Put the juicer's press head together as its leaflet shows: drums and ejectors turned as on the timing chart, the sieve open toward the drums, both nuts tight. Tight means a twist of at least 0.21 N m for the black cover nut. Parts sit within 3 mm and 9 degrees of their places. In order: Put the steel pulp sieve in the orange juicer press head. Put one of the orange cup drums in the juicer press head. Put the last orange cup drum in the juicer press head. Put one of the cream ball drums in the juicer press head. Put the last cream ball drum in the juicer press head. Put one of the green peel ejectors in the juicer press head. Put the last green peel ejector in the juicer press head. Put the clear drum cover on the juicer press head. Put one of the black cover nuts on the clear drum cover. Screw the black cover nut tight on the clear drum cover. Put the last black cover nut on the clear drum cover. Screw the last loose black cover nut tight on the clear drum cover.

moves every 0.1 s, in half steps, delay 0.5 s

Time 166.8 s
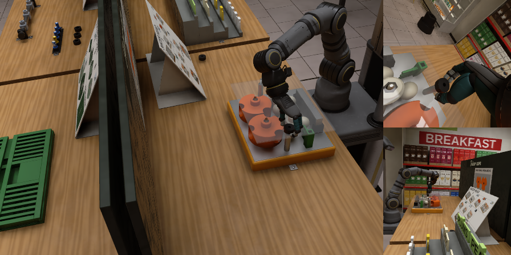C543 R556706462499600501559502419039t513514604i518565605m503565605e597657536

hold
hold
hold
R500498502500502500500t500503500i500497500m500497500
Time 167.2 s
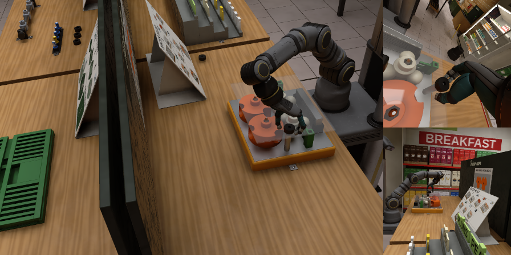C543 R555706462500600500593500463039t513514604i518565605m503565605e584667525

R500498500500508500500t500505500i500495500m500495500
R498498502500518500500
R498500502500534500500t500504500i500495500m500495500
R498500502500556500500t500504500i500501500m500495500
R500498504500580502500i500501500m500495500
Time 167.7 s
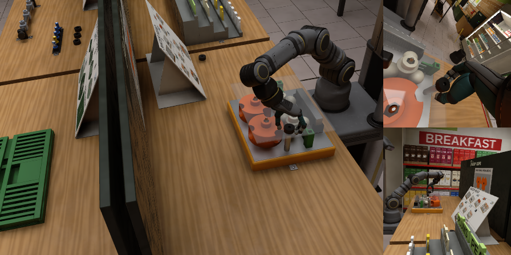C543 R555706462500600500594500467039t513514604i518565605m503565605e583669524

R500498502500606502500t500504500m500495500
R502498504500626500500t500499500m501500500
R502498504498640500500t501505499i500496499m500499499
R502498506498648500500t502510498i500493499m500498499
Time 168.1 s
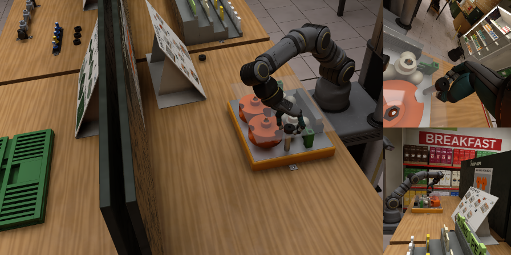C543 R555706462500600500591500459030t513518604i518561605m503560605e584667525

R502498504498650500500t502514496i500491498m500496498
R502498502498650502500m500496499
R502498500498644502500t504513497i499493499m500495499
R504496498498638502500
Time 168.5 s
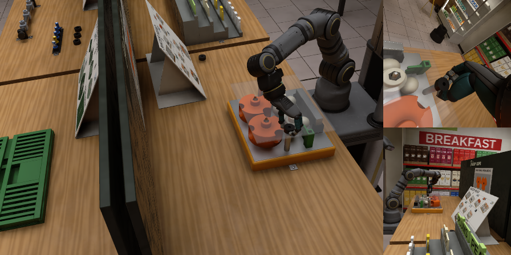C543 R555706462500600501561501421026t512520605i518562605m503556605e594658534

R504496496498634502500
R504496496498634504500i500492498
R502496494498636506500
R500496494498642506500
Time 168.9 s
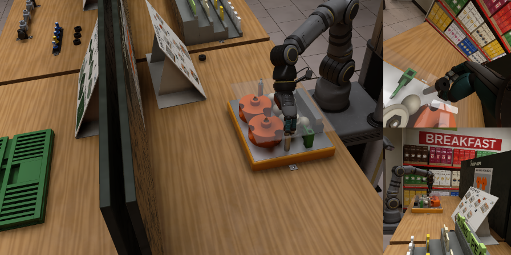C543 R555706463501600502486502401023t510522604i518559605m503556605e610652544

R500496492498648506500
R498496492500650506500
R498496492500652506500
R496496494502652504500
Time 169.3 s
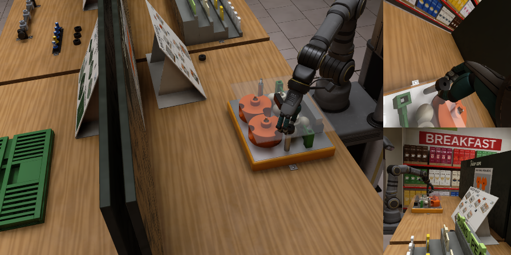C543 R556706463503600502423503436023t510522604i518559605m503556605e615652547

R496496494502642504500t508513497i499494499m501494498
R496498494504624502500
R498498496502594502500e473564414
R498498496502558502500
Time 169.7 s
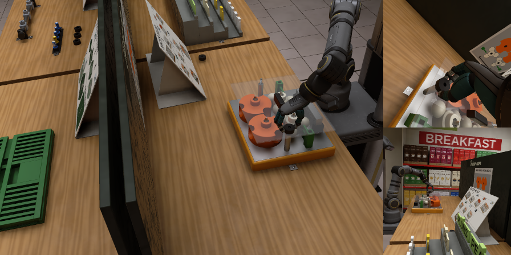C543 R556706463502600500400502507023t509522604i518558605m503556605e608654537

hold
hold
hold
Rt508511497i500491498m500492496
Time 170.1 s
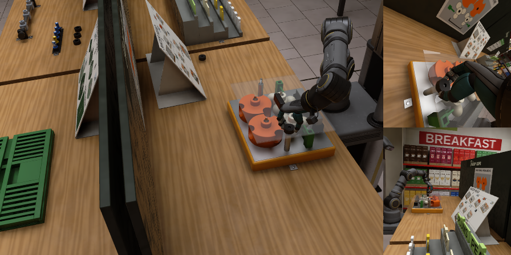C543 R556706462501600499433501574023t508522604i518559605m503557606e599663520

hold
R498500500
hold
hold
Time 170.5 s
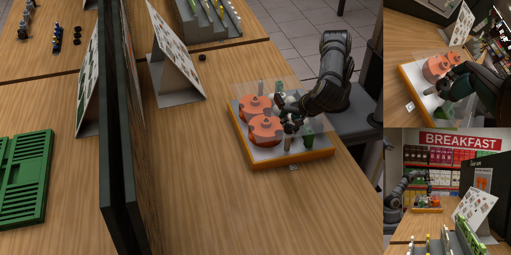C543 R556706462500600500453500588023t509523604i517560605m503558606e597668513

hold
R494498498500498500500t505510498i499492498m501494498
R492496496500494500500t502505499i500496499m501497499
R492496496500486500500t500499500i501500500m500501500
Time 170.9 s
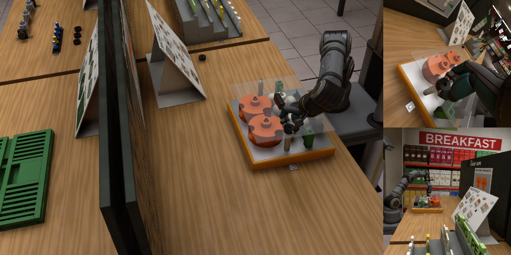C543 R557706462500600500453500588023t511523604i518560605m502557605e597668513

R494496498500474500500i500501500
R494498500500450498500t501498500i500501500m500501500
R498498502500424498500t501498500i500502500m500501500
R500498502500394500500t500496500i500504500m500503499
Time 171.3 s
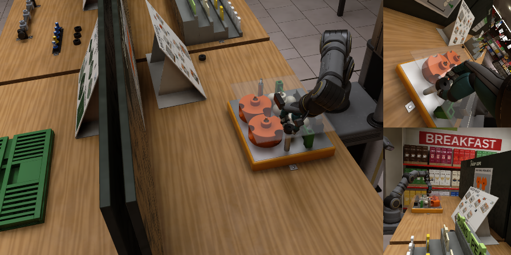C543 R557706462500600500453500588023t512523604i518560605m502557605e597668514

R500498502500372500500t500494500i500504500m501506499
R502498504500358500500t501494500i500502500m501505500
R502498506500352500500
R502498506500350502500
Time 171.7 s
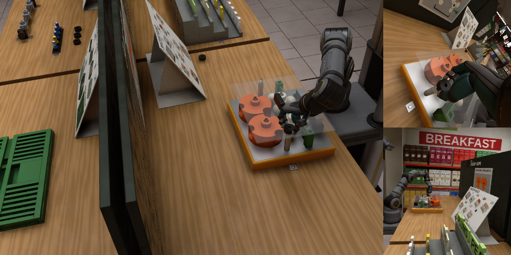C543 R556706461500600500443500582027t511521604i518561605m502560605e598666516

R500498506498350502500
R498498504498354502500
R496496504496360502500
R494494502496366502500
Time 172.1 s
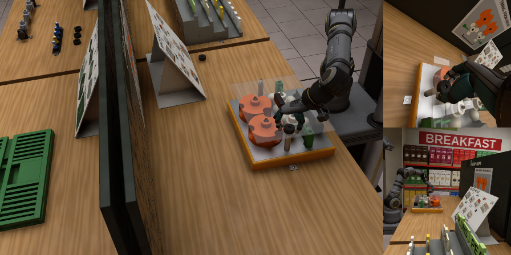C543 R556706461501600500406501534037t512515604i518565605m503565605e605657530

R492492502494368502500
R490494500494366500500
R492494500494360500500
R492494498494352498500
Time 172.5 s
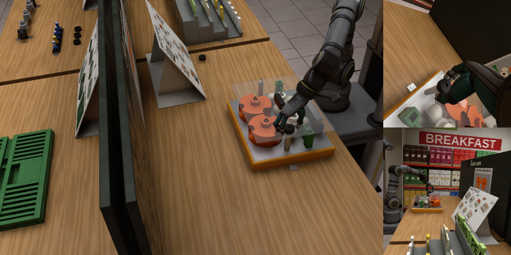C543 R557707462502600502410502456039t513514604i518565605m503566605e614652545

R494494496494348498500
R496496496496346498500
R496498498496346496500
R498498500498354496500
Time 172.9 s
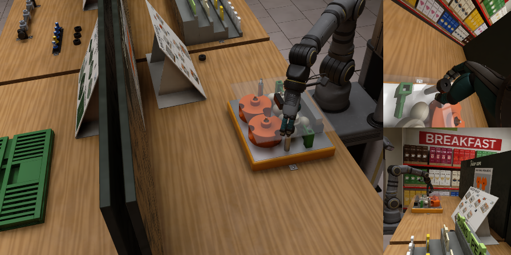C543 R556706463500600502461502408039t513513604i518565605m503566605e614652547

R496500502498372496500
R498500504500402496500
R498500504500438496500
hold
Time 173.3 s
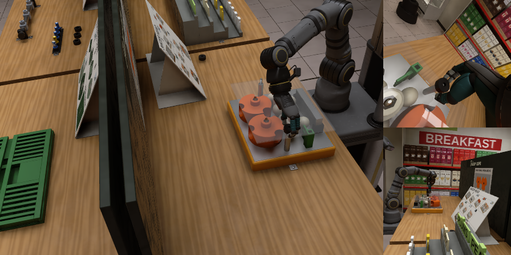C543 R555706462499600501538502407039t513513604i518565605m503566605e600655538

hold
hold
R500498502500500500500
hold
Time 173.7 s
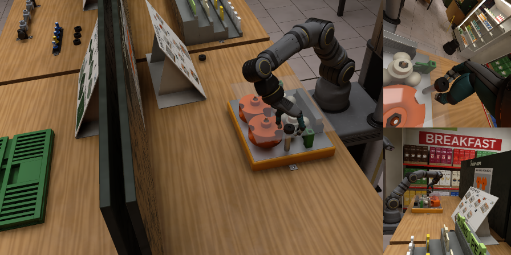C543 R555706462499600500589501454039t513513604i518565605m503566605e585666526

hold
R500498502500504500500t500505500i500495500m500495500
R498498502500508500500
R498500502500518500500t500505500i500495500m500495500
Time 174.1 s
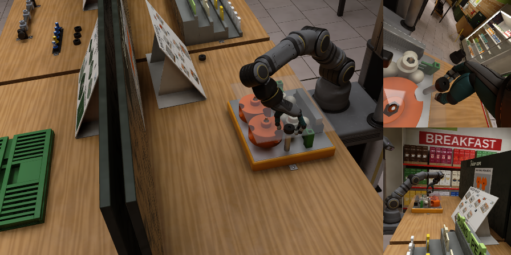C543 R555706462500600500594500467039t513513604i518565605m503566605e583669523

R498500502500532500500t500504500i500499500m500495500
R500500504500556500500t500503500m500495500
R500498504500580500500t500503500m500495500
R500498502500606502500t500503500m500497500
R500498504500626500500t500503501m501500500
R502498504498640500500t501503499i500496499m500499499
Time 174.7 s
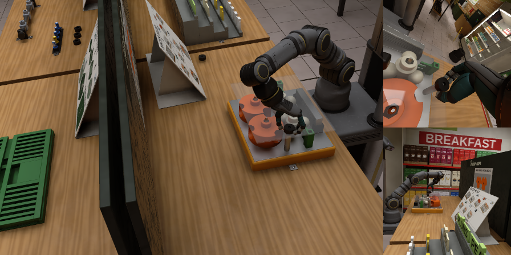C543 R555706462500600500593500463031t513518604i518562606m503561605e583669524

R502498504498648500500t502508498i500493499m500497499
R502498504498650500500t503513496i500491498m500495498
R502498502498650502500
R504496502498644502500t503514497i499492498m500496499
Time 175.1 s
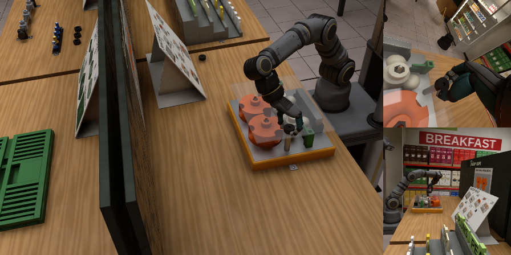C543 R555706462500600501574501432026t512521604i518562606m503556605e590661531

R504496498498638502500t503513497
R504496496498634502500i499491498
R504496494498634504500t504512497
R502496494498638506500
